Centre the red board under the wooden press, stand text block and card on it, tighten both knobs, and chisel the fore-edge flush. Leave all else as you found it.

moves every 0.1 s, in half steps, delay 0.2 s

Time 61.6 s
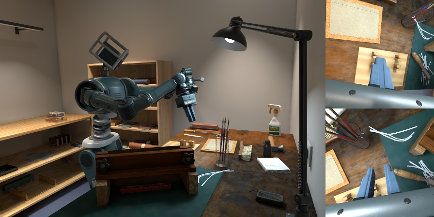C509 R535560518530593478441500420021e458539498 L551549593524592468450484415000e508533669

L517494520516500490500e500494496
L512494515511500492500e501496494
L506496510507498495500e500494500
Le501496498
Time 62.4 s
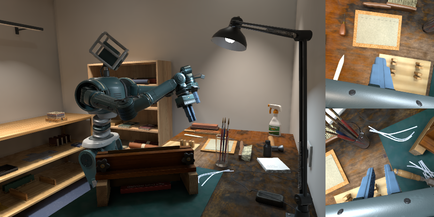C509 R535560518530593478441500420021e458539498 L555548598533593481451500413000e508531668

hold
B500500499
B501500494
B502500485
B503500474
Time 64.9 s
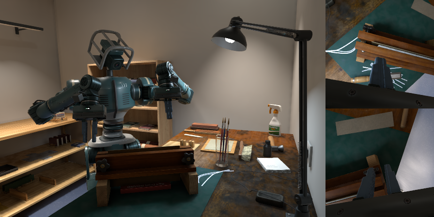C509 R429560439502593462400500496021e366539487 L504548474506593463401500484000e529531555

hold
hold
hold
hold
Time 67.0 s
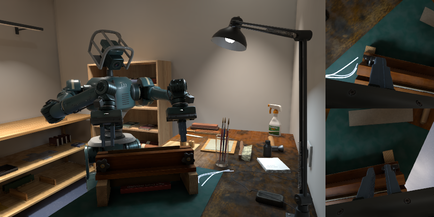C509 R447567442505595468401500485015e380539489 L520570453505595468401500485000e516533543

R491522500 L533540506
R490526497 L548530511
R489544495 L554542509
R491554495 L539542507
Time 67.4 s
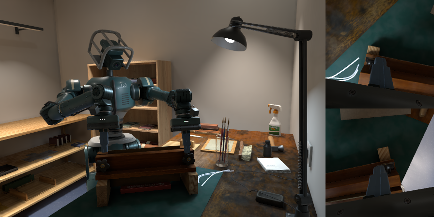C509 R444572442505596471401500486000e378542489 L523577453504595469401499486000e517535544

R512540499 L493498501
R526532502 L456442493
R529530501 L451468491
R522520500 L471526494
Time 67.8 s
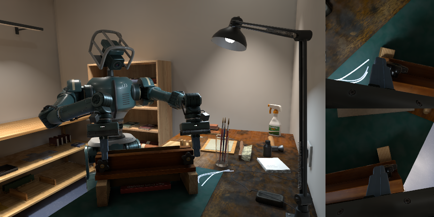C509 R446579442505596471401501485000e379545490 L529578454504596471401500485000e517534544

R497476496 L508540502
R469438495 L533524506
R461472493 L541534508
R473530495 L527524505
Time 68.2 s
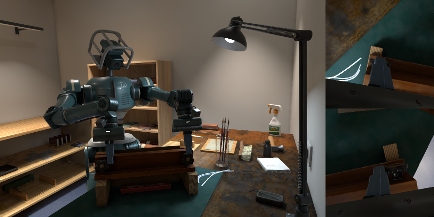C509 R447578442504596471401500486000e379543489 L525578453505595470401500485000e517535544

R506540501 L496476498
R529538506 L467438494
R534544504 L458474490
R520534501 L472530493
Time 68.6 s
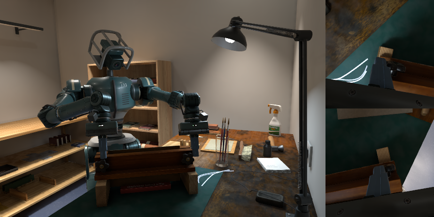C509 R447578442506595470401501485000e379544490 L527575454504595470401500485000e517533544

R493480496 L504538500
R469440495 L532532507
R463474493 L541540508
R473530495 L525526504
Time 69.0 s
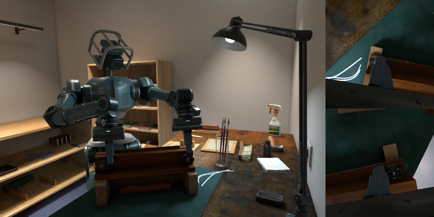C509 R447577442504596471401500486000e379543489 L525577453505595470401501485000e517535544

R504538500e506524505 L496476500
R529536506 L469440495
R536544505 L460474491
R521532502 L472530493
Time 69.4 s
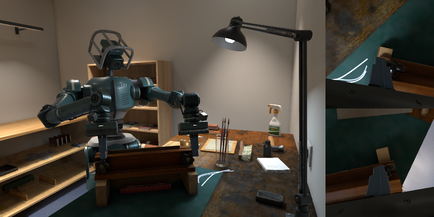C509 R447578442505595470401501485000e379545490 L527575454504595470401500485000e517533544

R493480496 L506538501
R469440495 L533532506
R463476493 L540538505
R474530494 L524524501
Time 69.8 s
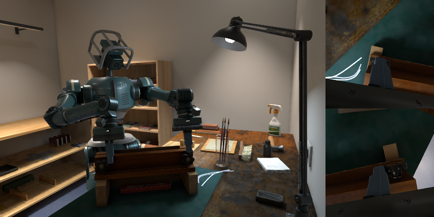C509 R447577442504595471401500486000e379543489 L526578453505595470401501485000e517535544

R504540500 L496476498
R529534504 L469440495
R537542503 L460474491
R522530500 L472530493
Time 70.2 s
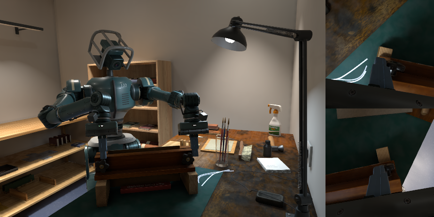C509 R446577442506595470401501485000e379545490 L528577454504595470401500485000e517533544

R495480497 L506538501
R469440495 L533532506
R462476492 L540538505
R473530495 L524524501
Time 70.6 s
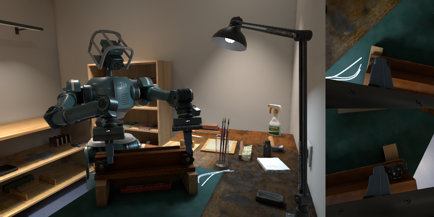C509 R447577442504596471401500486000e379543489 L526578453505595470401501485000e517535544

R506540501 L496474498
R529536504 L469438495
R534542504 L462474492
R522526500 L471530494e493524496
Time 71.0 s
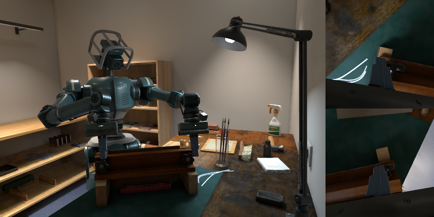C509 R447579442505595471401501485000e379545490 L527575454504595470401500485000e517533544

R496476498 L504540500
R471440496 L531530505
R462476492 L540538505
R470530493 L529532501
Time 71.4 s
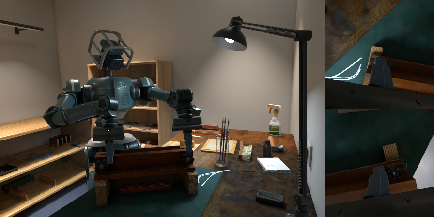C509 R447577442504596471401500486000e379543489 L526578453505595470401501485000e517536544

R484536496 L517516502
L508506502
hold
hold
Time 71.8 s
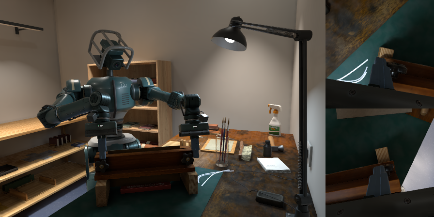C509 R443577441506595470401501485000e375544489 L531583455504595471401500485000e517537544

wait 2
R492526498 L500500496
L499502493
L498502495
hold
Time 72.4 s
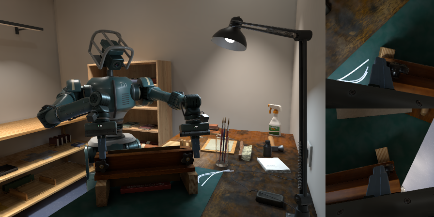C509 R443577441506595470401502485000e375544489 L531583454504596471401500485000e517537544

hold
hold
R511530501 L475462496
R528534503 L454432494
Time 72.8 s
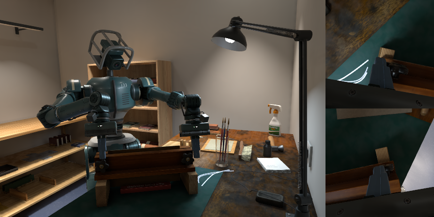C509 R443577441506595470401502485000e375544489 L531583454504595471401500485000e517536544

R530540502 L454470492
R521526499 L470530493
R495480497 L505540498
R471442496 L533534506
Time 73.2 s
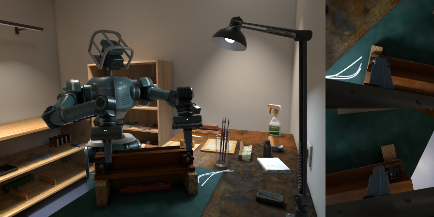C509 R448581442504596471401500486000e380546490 L522576453505595470401501485000e516535543

R463476490 L542542506
R474532494 L524532501
R504540500e504524506 L493478496
R529536506 L469440495
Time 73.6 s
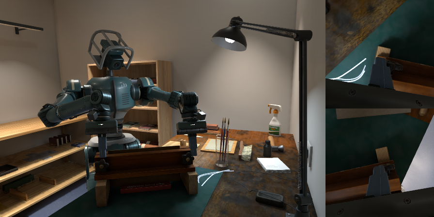C509 R443576441505595470401501485000e375544489 L529582454504596471401500485000e517536544

R536546505 L460476491
R521536502 L474532494
R491484495 L505540498
R469442495 L531534505
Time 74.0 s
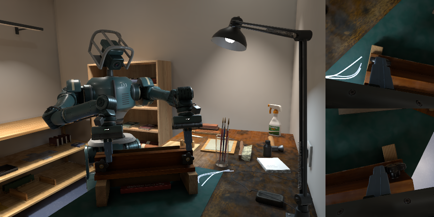C509 R449582442504596471401500486000e381546490 L523576453505595470401500485000e516535543

R462476492 L542542506
R475532492 L526536502
R505540498 L493482496
R529536504 L467442494
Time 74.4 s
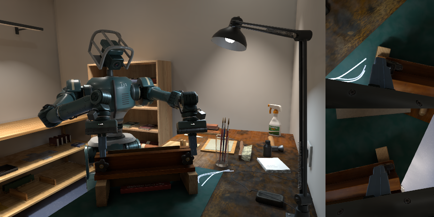C509 R443576441505595470401501485000e375545489 L529582454504596471401500485000e517536544

R537544503 L460476491
R522536500 L475532492
R491486495 L507540499
R467442494 L531534505
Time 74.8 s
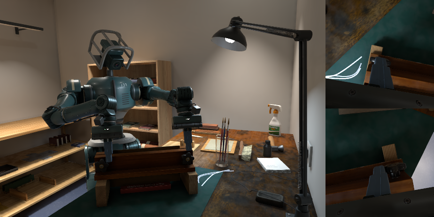C509 R448581442504596471401500486000e381546490 L523576453505595470401500485000e516534543

R464476491 L542542506
R477532493 L528536503
R504540500 L495482497
R527536505 L467440494
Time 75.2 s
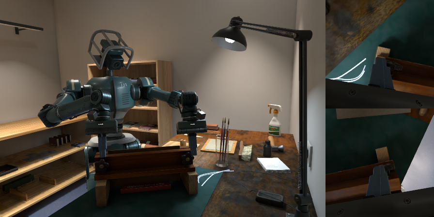C509 R443576441505595470401501485000e375544489 L529582454504596471401500485000e517536544

R536546505 L460476491
R522538500 L474532494
R489488495 L507540499
R467442494 L531532505
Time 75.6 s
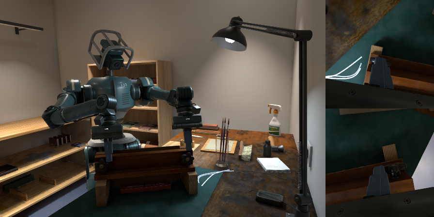C509 R449582442504596471401500486000e381546490 L523576453505595470401500485000e517534543

R463476493 L542542506
R476532494 L528536503
R505540498 L495482497
R528536503 L467440494
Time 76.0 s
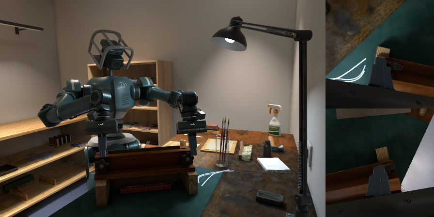C509 R443576441505595470401501485000e375544489 L529582454504596471401500486000e517536544

R536544505 L460476491
R522538500 L474532494
R489488495 L507540499
R465444493e479484494 L531532505
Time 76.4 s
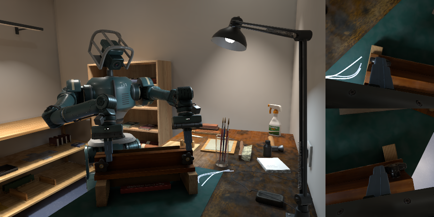C509 R449581442504596471401500485000e381545490 L523576453505595470401500485000e517534543

R463476493 L540542505
R477532493 L526536502
R505540498 L493482496
R528536503 L469440495e492480489
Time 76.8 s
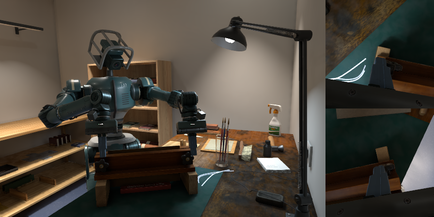C509 R443576441505595470401501486000e375545489 L529581454504596471401500485000e517536544

R537544503 L462474492
R522536500 L474532494
R491486495 L505540498
R467442494 L531532505
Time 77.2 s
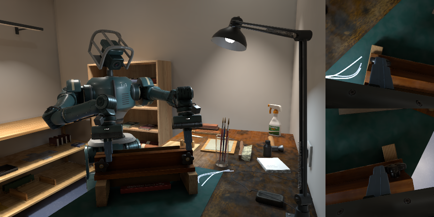C509 R448581442504596471401500486000e381546490 L523576453505595470401500485000e516535543

R464476491 L542542506
R473532491 L532544503
R484538496 L514524498
L507506499
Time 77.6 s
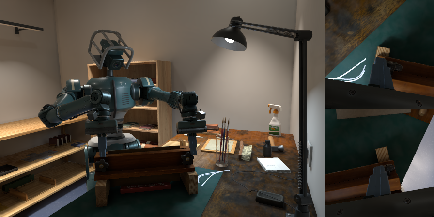C509 R443576441505595470401501485000e375545489 L529582454504596471401500486000e517537544

hold
hold
hold
L499502497
R504532500 L488480496
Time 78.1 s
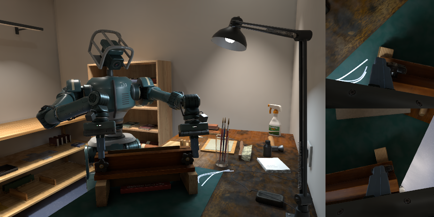C509 R442576441506595470401502485000e374545489 L530583454504596471401500485000e517537544

R526534502 L470442493
R538542504 L460450491
R532546503 L462506492
R505512498 L488542496
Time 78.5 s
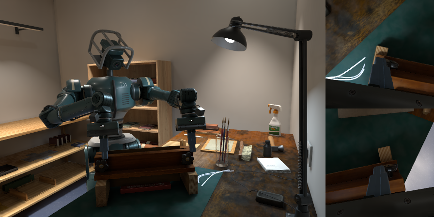C509 R447579442505595470401501485000e379545490 L525574453504595470401500485000e517533543

R478454495 L521530502
R465450493 L539536507
R468508493 L538542504
R490542497 L510508498
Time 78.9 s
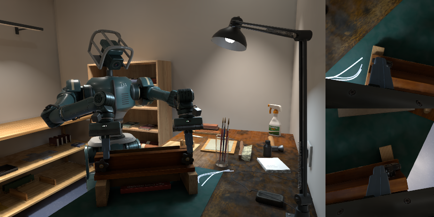C509 R443575441504595471401500486000e377543489 L528581454505596471401500485000e517536544

R519534503 L478450495
R533540506 L462450492
R529546504 L464508491
R504512500 L489542499
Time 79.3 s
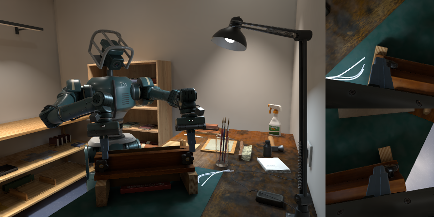C509 R448579442505595470401501485000e379545490 L524574453504595470401500485000e516533543

R475454496 L522530505
R461452493 L539536507
R466508492 L538544506
R491542495 L511510501
